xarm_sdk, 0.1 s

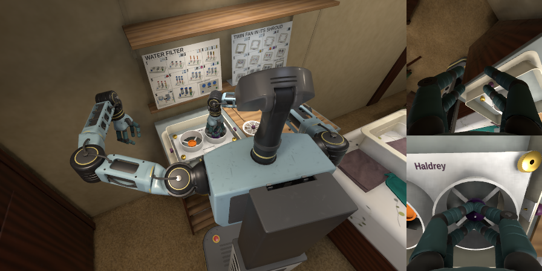R 490 29 74, -1 1 -100, 17 -99 -1, 0, tips 19 -6 128, 19 5 128, -19 5 128, -19 -6 129. L 454 447 179, -9 -15 -98, 86 -50 0, 32, tips 19 24 131, 19 -24 131, -19 -24 131, -19 24 131. Base. Camera -240 205 828, 69 -10 -72, -20 -98 -6
right.set_servo_cartesian([490.3, 28.7, 73.7, -179.4, 0.4, 9.5])
right.set_gripper_position(0)
right.move_thumb(18.6, -6.5, 128.4)
right.move_index(18.6, 4.7, 128.2)
right.move_middle(-18.6, 5.1, 128.4)
right.move_ring(-18.6, -6.0, 128.6)
left.set_servo_cartesian([453.9, 446.5, 179.2, -179.9, 9.9, 59.8])
left.set_gripper_position(243)
left.move_thumb(19.0, 23.9, 131.1)
left.move_index(18.6, -24.2, 130.7)
left.move_middle(-18.6, -24.1, 131.2)
left.move_ring(-18.6, 24.2, 130.9)
base.move(0.0, 0.0, 0.0)

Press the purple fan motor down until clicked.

right.set_servo_cartesian([490.9, 26.6, 74.1, -179.8, 0.9, 9.5])
right.move_thumb(18.6, -9.5, 130.4)
right.move_index(18.6, 6.7, 129.2)
right.move_middle(-18.6, 6.1, 129.4)
right.move_ring(-18.6, -7.0, 129.6)
left.set_servo_cartesian([455.6, 446.3, 178.9, -179.8, 10.0, 59.8])
left.set_gripper_position(245)
left.move_thumb(19.2, 23.7, 130.9)
left.move_index(18.6, -24.3, 130.6)
left.move_middle(-18.6, -23.9, 130.4)
left.move_ring(-18.6, 24.3, 130.9)
base.move(0.0, -0.1, 0.0)
